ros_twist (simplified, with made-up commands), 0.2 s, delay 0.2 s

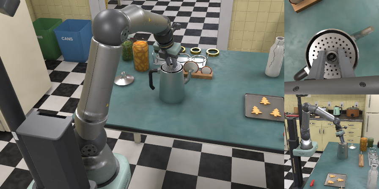R 525 -183 184, 33 -12 -94, -36 -93 0, 23. Camera -534 -394 820, 76 26 -59, 27 -96 -7

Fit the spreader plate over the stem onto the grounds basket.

twist: {linear: {x: -0.001, y: 0.000, z: -0.031}, angular: {x: 0.00, y: 0.00, z: 0.00}}
gripper: {position: 0.046}
